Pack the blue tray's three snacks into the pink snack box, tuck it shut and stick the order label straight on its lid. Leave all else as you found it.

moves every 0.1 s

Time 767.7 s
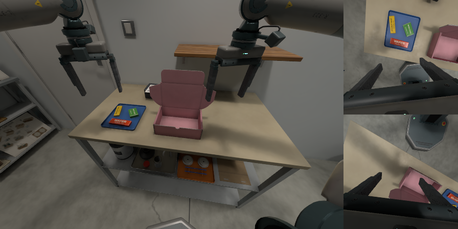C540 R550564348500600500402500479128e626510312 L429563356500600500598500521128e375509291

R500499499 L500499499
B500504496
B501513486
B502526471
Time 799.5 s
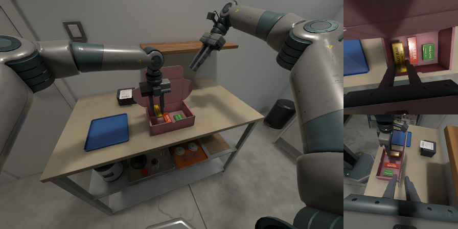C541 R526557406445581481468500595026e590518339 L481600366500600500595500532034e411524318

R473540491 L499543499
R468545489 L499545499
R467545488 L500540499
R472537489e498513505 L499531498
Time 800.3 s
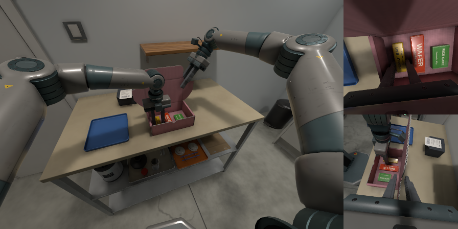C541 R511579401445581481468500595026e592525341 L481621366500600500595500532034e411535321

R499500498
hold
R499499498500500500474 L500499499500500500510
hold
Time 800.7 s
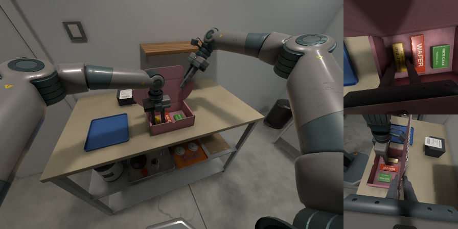C541 R511579401445581481468500595003e593525341 L481621366500600500595500532044e411535321

hold
hold
hold
L499499499
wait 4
R498498499
hold
R498498498
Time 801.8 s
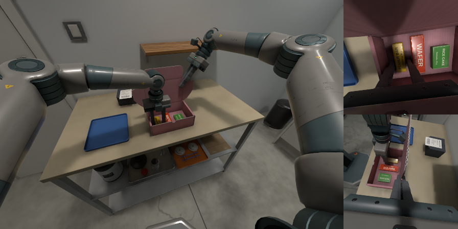C541 R510579401445581481468500595003e592525341 L481621366500600500595500532044e411535321

hold
hold
hold
R499499499
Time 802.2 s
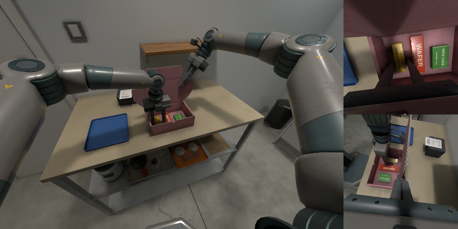C541 R510579401445581481468500595003e592525341 L481621366500600500595500532044e411535321

L499493499
L499482499
L500466499e501482496
L500449499501498498500e497472492
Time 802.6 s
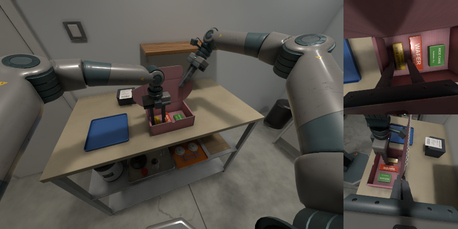C541 R510579401445581481468500595003e592525341 L481615366500600500595500533044e411533320

L500436499502491492500e485469487
L498428500504481483500e465472480
L493426501504472476521e448479473
L485426502502468471500e436487467
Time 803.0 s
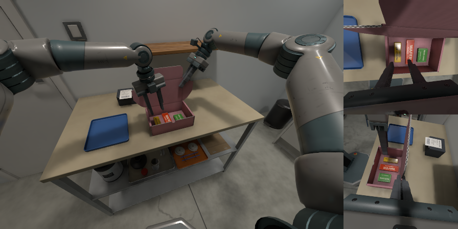C541 R510579401445581481468500595003e592525341 L480593367518598506584482551062e401523314

L476430503500467468500
L465435505498467466500
L454445508495468465500
L445454512492470465500
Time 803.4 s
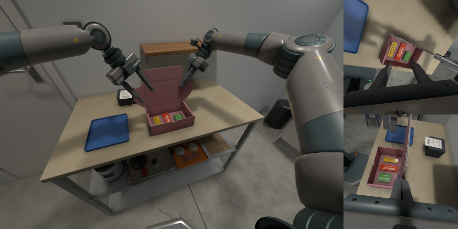C541 R510579401445581481468500595003e592525341 L469573369549586516548458577065e378523301

L440466517490472464500
L438476524488473463500e449545464
L440487531486476463500e462549473
L446496538485478464500
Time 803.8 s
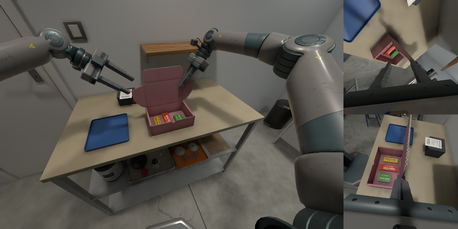C540 R510579401445581481468500595003e593525341 L450565377574563524505460591065e360536289

L459505544485482466500
L476511547485484468500
L497518544484487472500
L516523536483488478500
